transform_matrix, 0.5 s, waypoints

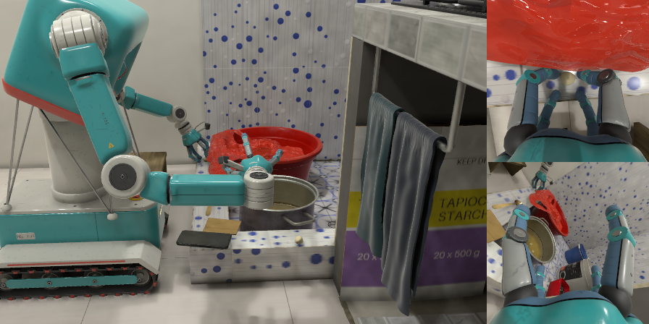R 516 -199 405, 4 100 -7, 94 -1 33, 126, tips 0 -73 123, 72 0 123, 0 72 123, -72 0 123. L 364 538 143, 49 -5 -87, 55 -75 35, 40, tips 0 27 123, 26 0 123, 0 -26 123, -26 0 123. Camera 413 -1346 859, 6 93 -37, 100 -7 0
right matrix: -0.328 0.944 0.036 0.516 0.078 -0.011 0.997 -0.199 0.941 0.330 -0.070 0.405; gripper: 0.126; thumb: 0.000 -0.073 0.123; index: 0.072 0.000 0.123; middle: 0.000 0.072 0.123; ring: -0.072 0.000 0.123
left matrix: 0.671 0.555 0.492 0.364 0.657 -0.753 -0.046 0.538 0.345 0.354 -0.869 0.143; gripper: 0.040; thumb: 0.000 0.027 0.123; index: 0.026 0.000 0.123; middle: 0.000 -0.026 0.123; ring: -0.026 0.000 0.123

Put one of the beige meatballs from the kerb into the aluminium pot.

right matrix: -0.329 0.944 0.036 0.517 0.078 -0.011 0.997 -0.198 0.941 0.331 -0.070 0.405
left matrix: 0.670 0.556 0.491 0.373 0.657 -0.752 -0.045 0.537 0.345 0.353 -0.870 0.133; thumb: 0.000 0.027 0.124; index: 0.027 0.000 0.123; middle: 0.000 -0.027 0.123; ring: -0.027 0.000 0.123
